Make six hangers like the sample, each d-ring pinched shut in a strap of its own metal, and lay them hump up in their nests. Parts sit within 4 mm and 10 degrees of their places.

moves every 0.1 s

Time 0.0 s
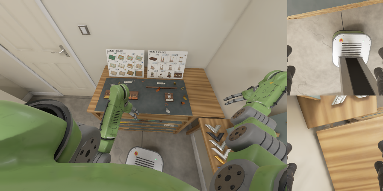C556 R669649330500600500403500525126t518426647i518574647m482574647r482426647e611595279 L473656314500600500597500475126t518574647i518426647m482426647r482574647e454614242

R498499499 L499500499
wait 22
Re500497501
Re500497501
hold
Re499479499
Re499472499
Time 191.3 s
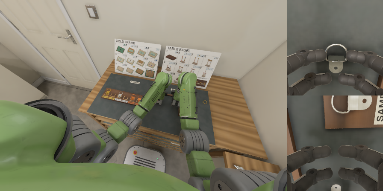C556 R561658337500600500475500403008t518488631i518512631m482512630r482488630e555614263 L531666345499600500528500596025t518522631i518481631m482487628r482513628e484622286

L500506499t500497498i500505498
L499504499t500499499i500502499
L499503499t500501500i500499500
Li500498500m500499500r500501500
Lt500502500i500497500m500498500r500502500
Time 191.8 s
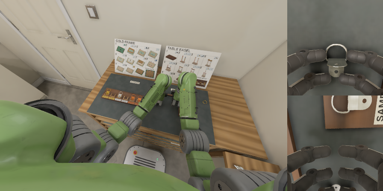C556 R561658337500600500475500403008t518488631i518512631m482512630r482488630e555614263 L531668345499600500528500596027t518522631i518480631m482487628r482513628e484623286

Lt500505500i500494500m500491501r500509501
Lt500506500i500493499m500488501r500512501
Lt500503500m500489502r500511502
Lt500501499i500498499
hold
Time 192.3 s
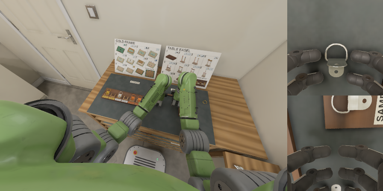C556 R561658337500600500475500403008t518488631i518512631m482512630r482488630e555614263 L531668345499600500528500596039t518528631i518473631m482474630r482526630e484623286

hold
Lt500499500
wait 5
L499497499
R498499499 L499494500
R491501501500500499500 L496490501499500498500
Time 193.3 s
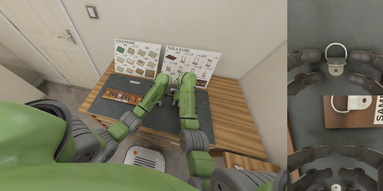C556 R560658337500600500475500403008t518488631i518512631m482512630r482488630e555614263 L531667345500600500528500596038t518527630i518473630m482474631r482526631e484623286

R482504503500500498500 L491488502498500494500
R472506506499501497500e490500508 L480490505496500484500
R467507507499501497500e488497508 L471495508493500476500
R467507507499501497500e487499510 L471498508493500476500e479511502
R470506507500501497500 L477499506495500481500e477506499
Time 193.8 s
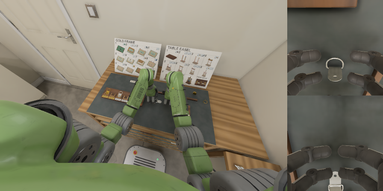C556 R547660341505600498474499404008t518488631i518512631m482512630r482488630e550613266 L522662348530595491528500596038t518527630i518473630m482474631r482526631e474626286

R478504505 L488500502497500489500e487503499
R485503502500500499500 L496500500e495502500
R492502500 Le500500501
hold
hold
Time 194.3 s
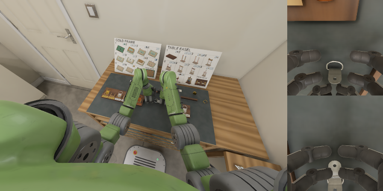C556 R541661342507600498473500404008t518488631i518512631m482512630r482488630e547613268 L519662348536593490528500596038t518527630i518473630m482474631r482526631e470626286

hold
hold
hold
R501499499
R502500499
hold
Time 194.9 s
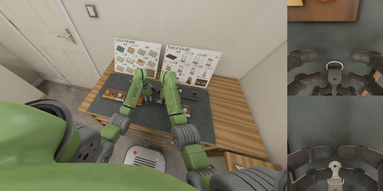C556 R541662342507600498473500404008t518488631i518512631m482512630r482488630e547613268 L520662348536593490528500596038t518527630i518473630m482474631r482526631e470626286

hold
hold
R495503501 L501500499t500495500i500505500m500505500r500495500
R490507502 L501501499500499500500
R489509502 L501501499i500505500m500505500r500495500
R492507502 L501501499t500498500i500505500m500505500r500495500
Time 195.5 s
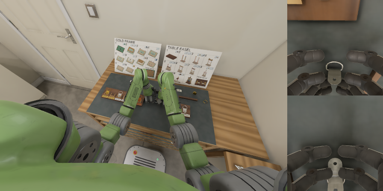C556 R538665343507600498473500404008t518488631i518512631m482512630r482488630e546614269 L520662348536593490527500596028t518522630i518478630m482478631r482522631e470626286

R494506501 L502502498t500498500i500505500m500505500r500495500
R496506500 L502502498t500498500i500505500m500505500r500495500
R498507498 L502501498t500497500i500505500m500505500r500495500
R499508497 L502500499t500496500i500505500m500505500r500495500
R500509496 L502500499t500496500i500505500m500505500r500495500
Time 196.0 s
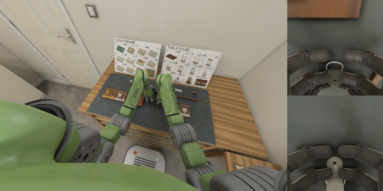C556 R536667344506600499473500404008t518488631i518512631m482511629r482489629e545616269 L521663348536593490527500596016t518518631i518485630m482486631r482514631e471627286

R500510496 L502501499t500496500i500505500m500505500r500495500
R500510496 L504500498t500496500i500505500m500504500r500496500
R500509496499501499500m500502503r500499503 L507500498t500496500i500503500
R500509497m500502504r500498504 L509499498t500496500
R499509497m500503505 L511499497t500500499
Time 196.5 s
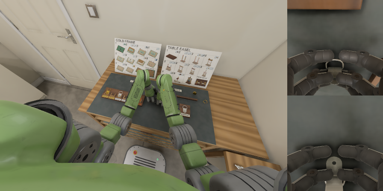C556 R536668344506600500473501404008t518488631i518512631m482509628r482490628e546616269 L524664348536593490527500596006t518512631i518490630m482490631r482509630e472627286

R498509497r500497505 L513498495t500499498i500504498m500505498r500496498
Rm500505506r500496506 L514497495t500497497i500507496m500508496r500493496
R497509497m500506507 L514497495t500494497i500509495m500510495r500491495
R496509497m500507507r500495507 L513497496
Rm500508507 Lt500500503i500495504m500497503r500504503
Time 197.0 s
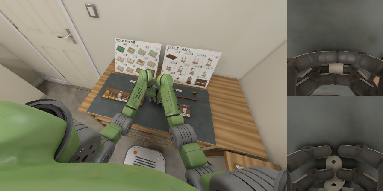C556 R537667344506600500473502404008t518488631i518512631m482509629r482491629e546617269 L527663347536593490527500596000t518509628i518496627m482494628r482505627e473627286

Rr500493506 L507498498i500494504r500505504
R498507497m500509507r500493506 L501498499m500495504r500506504
R501503497r500492506 L494497501m500494504r500507505
R504499498m500510507r500492506 L491493502i500499500
R507495498m500510506r500492506 L492489502501500502500t500502500i500497500m500496501r500505501
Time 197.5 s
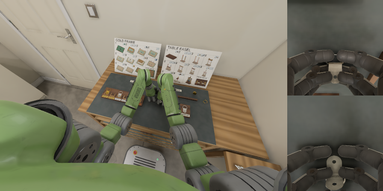C556 R537666344506600499473500404008t518488631i518512631m482513633r482487633e546616269 L524661347536593490527500596003t518510631i518491631m482488632r482512632e472626286

R511490496499500499500r500493504 L498487500502500507500m500499499r500501499
R516486494500500500500m500505502 L504486498503500512500t500502500
R525483492501500501500m500497497r500502497 L509487496504500514500r500499499
R532482490501500502500m500494496r500505496 L511491495504500513500r500499499
R536485488500500503500m500494496r500505496 L508496496503500508500
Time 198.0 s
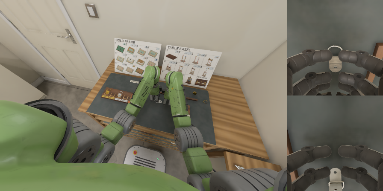C556 R549659340503600500473501404008t518488631i518512631m482515633r482486633e550613266 L527656346518598495527500596008t518512631i518488631m482488631r482512631e477621287

R536490489500500503500m500496497r500503497 L503498498501500503500
R532494491500500502500
R524496493501500501500r500501499
R513497495
R505499497500500500500
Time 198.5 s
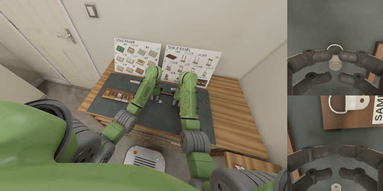C556 R561656337500600501473501404008t518488631i518512631m482512631r482488630e555613262 L527656346517598495527500596008t518512631i518488631m482488631r482512631e478620287

hold
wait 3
R499499499 L500500499
hold
L500500500
R499500499 L499500500
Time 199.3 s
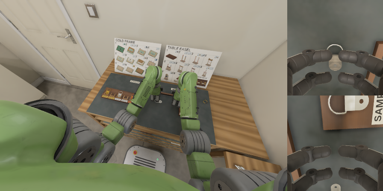C556 R561656337500600500473500404008t518488631i518512631m482512631r482488630e555612262 L527656347517598495527500596008t518512631i518488631m482488631r482512631e478620287

hold
hold
R507498498 L500506498
R515498496500499500500 L501513497
R518498495 L501516497
R516498495 L501513497500500501500
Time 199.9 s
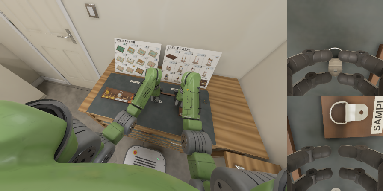C556 R566656336500600500473500404008t518488631i518512631m482512631r482488630e557612261 L527660346517598496527499596008t518512631i518488631m482488630r482511629e478622287

R510498497 L502512495500499503500
L504512495501500505500r500501504
L506511495501500507500m500501502
L508511495501500508500r500502507
L508512495501500509500
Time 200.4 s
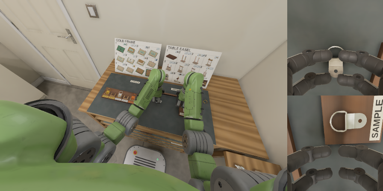C556 R569656336500600500473500404008t518488631i518512631m482512631r482488630e558612262 L530661346512599498526499597008t518512631i518488631m482487629r482511627e481621287

L507512496501500509500m500501503r500503508
L504513496501500509500
L502514497501500508500r500504508
L500515498501500507500r500505507
L499515498501500506500m500501501r500506507
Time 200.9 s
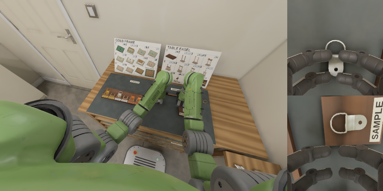C556 R568656336500600500473500404008t518488631i518512631m482512631r482488630e557612262 L532663345500600501526499596008t518512631i518488631m482488631r482509630e485620287

L498513499501500505500r500507506
L497511499500500504500r500508506
L497509499500500504500
L497509499501500504500
L497509499501500504500r500509505
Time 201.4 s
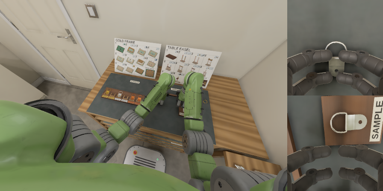C556 R568656336500600500473500404008t518488631i518512631m482512631r482488630e557612262 L533666345495600502527499596008t518512631i518488631m482489631r482510631e486620287

L497510498
L496511498500499503500m500499501
L496513498r500509506
L496514498m500498502r500509506
L496515498
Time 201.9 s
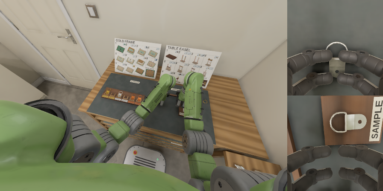C556 R568656336500600500473500404008t518488631i518512631m482512631r482488630e557612262 L533667345494600504526498596007t518512631i518488630m482490629r482511629e487621287

Lm500497503r500510507
L496513498
L497508499498500502500m500496504r500510508
L497501500498500501500t500503500i500496502m500492505r500513509
L496495501498500500500t500509500i500489502m500485505r500520508
